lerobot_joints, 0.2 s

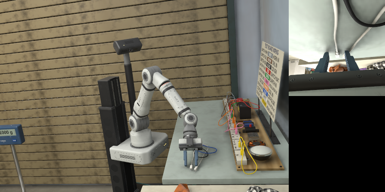R joints 25 28 104 -68 33 -80, 583 -370 837, 23 -67 -71, 95 33 0, 39. Torso joints 307. Base. Camera 1146 -1566 1534, -53 81 -25, 85 51 -12
{"j1.pos": 25.1, "j2.pos": 27.8, "j3.pos": 103.9, "j4.pos": -67.9, "j5.pos": 33.0, "j6.pos": -79.6, "grip.pos": 35, "t1.pos": 306.9, "forward.pos": 0.0, "left.pos": 0.0, "turn_left.pos": 0.0}

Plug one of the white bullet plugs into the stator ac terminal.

{"j1.pos": 25.7, "j2.pos": 28.3, "j3.pos": 102.9, "j4.pos": -67.5, "j5.pos": 32.8, "j6.pos": -80.5, "grip.pos": 36, "t1.pos": 306.8, "forward.pos": 0.2, "left.pos": 0.0, "turn_left.pos": 0.0}
